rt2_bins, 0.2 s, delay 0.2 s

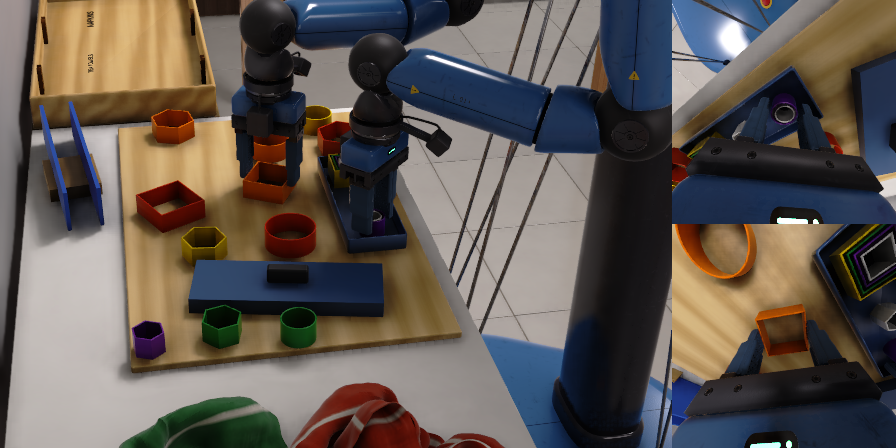R 429 -66 770, 0 0 -100, -88 48 0, 62. L 309 76 769, 0 0 -100, 71 70 0, 42. Base. Camera 611 1307 1550, -17 -83 -53, -98 19 2

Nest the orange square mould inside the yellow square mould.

0 128 128 132 128 128 128 100 128 128 133 128 128 128 142 128 128 128
